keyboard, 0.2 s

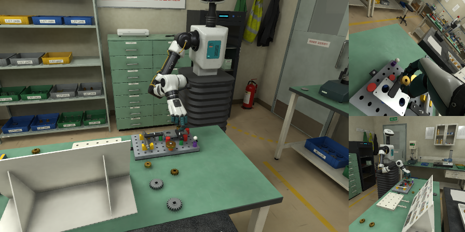R 40 519 923, 0 100 0, 42 0 -91, 23, tips 15 26 124, 24 63 125, 6 65 125, -10 43 56, -22 42 51. Base. Camera 624, 1 45 89, 100 -3 0

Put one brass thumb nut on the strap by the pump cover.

> f4 x15
